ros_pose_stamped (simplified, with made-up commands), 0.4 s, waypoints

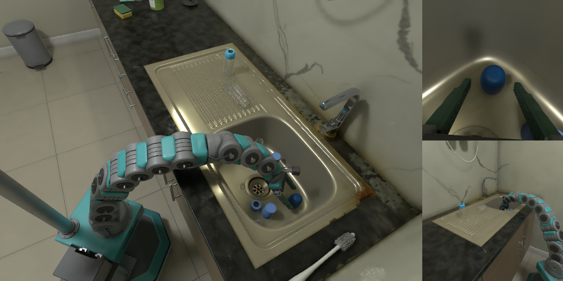R 287 -707 45, -2 -65 -76, -100 3 0, 74. Camera -166 -493 904, 57 15 -81, 30 -95 4
pose: {position: {x: 0.2869, y: -0.7071, z: 0.0454}, orientation: {x: 0.653, y: -0.673, z: 0.240, w: 0.251}}
gripper: {position: 0.0740}

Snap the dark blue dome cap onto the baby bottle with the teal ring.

pose: {position: {x: 0.2863, y: -0.7285, z: 0.0216}, orientation: {x: 0.651, y: -0.674, z: 0.244, w: 0.251}}
gripper: {position: 0.0680}
